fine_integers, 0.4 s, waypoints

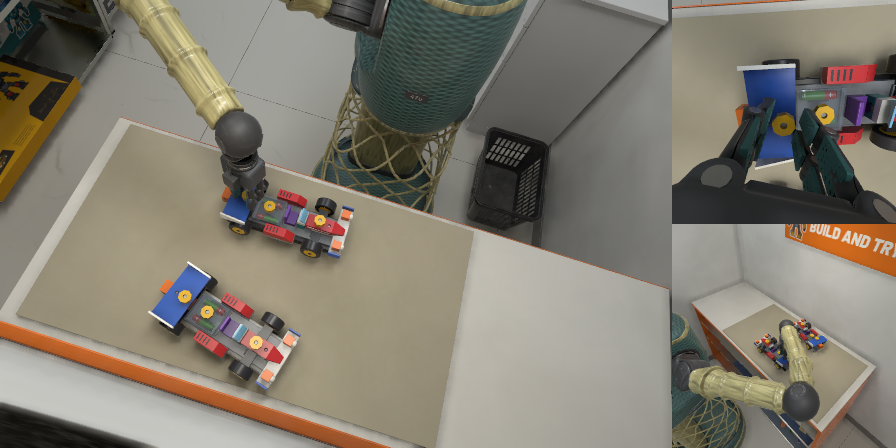R 560 -324 111, 1 1 -100, 36 93 1, 34. Base. Camera 1020 -96 1083, -42 -1 -91, -26 96 11
56004,-32443,11125,5803,30790,161,3365,0,0,0

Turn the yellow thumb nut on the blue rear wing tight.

55986,-32387,11172,-7023,30518,-30,3367,2,4,2
